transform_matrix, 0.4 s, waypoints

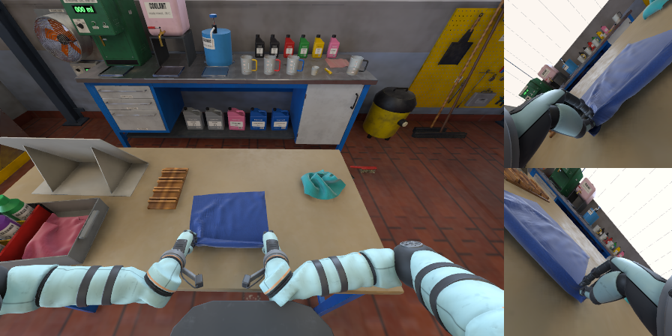R 337 -48 881, 30 0 -95, 95 0 30, 0, tips 13 39 103, 19 46 105, 2 41 103. L 338 194 880, 31 0 -95, -95 0 -31, 0, tips 12 -40 102, 19 -46 104, 4 -48 105. Base. Head 0 45. Camera 84 1 1505, 69 0 -72, 0 -100 0
right matrix: 0.000 0.953 0.302 0.337 1.000 -0.001 0.002 -0.048 0.002 0.302 -0.953 0.881; gripper: 0.000; thumb: 0.013 0.039 0.103; index: 0.019 0.046 0.105; middle: 0.002 0.041 0.103
left matrix: 0.002 -0.952 0.306 0.338 -1.000 -0.003 -0.003 0.194 0.004 -0.306 -0.952 0.880; gripper: 0.000; thumb: 0.012 -0.040 0.102; index: 0.019 -0.046 0.104; middle: 0.004 -0.048 0.105
base: 0.000 0.000 0.000
head: 0.002 0.785

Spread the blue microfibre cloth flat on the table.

right matrix: 0.003 0.952 0.306 0.324 1.000 -0.003 0.001 -0.049 0.002 0.306 -0.952 0.873; thumb: 0.018 0.070 0.083; index: 0.015 0.022 0.092; middle: 0.004 0.033 0.098
left matrix: 0.003 -0.951 0.310 0.325 -1.000 -0.004 -0.003 0.195 0.004 -0.310 -0.951 0.872; thumb: 0.018 -0.066 0.084; index: 0.017 -0.027 0.094; middle: 0.004 -0.036 0.099
base: 0.000 -0.001 0.000
